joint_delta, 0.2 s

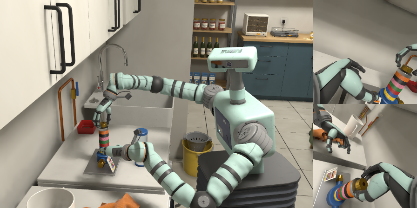R joints 94 53 -57 80 108 -83 34, 634 -122 200, 0 -1 -100, 79 61 -1, 36, tips 13 15 104, 20 64 105, 6 64 105. L joints 54 36 -29 102 58 -53 102, 613 20 149, 14 -90 -40, -99 -15 0, 41, tips 13 -3 104, 12 -76 105, 5 -37 62. Torso joints 196. Base. Camera 642 1285 832, -16 -92 -36, -99 16 2

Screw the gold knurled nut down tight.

R482443571360674408157499t500500500i500500500m500500500 L500500500500500501500499t500500500i500500500m500501500 B500500500
